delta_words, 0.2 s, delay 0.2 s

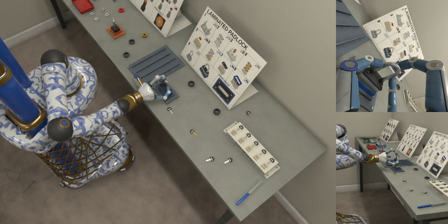R -13 1194 836, 82 2 57, 49 -53 -69, 42, tips 0 -29 132, 22 13 131, -27 17 133. Base. Camera 1285, 0 87 49, 100 0 0

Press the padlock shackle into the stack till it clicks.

R down 3 tipaway 0 close 15t500505497i498498498m506493497 B500500500
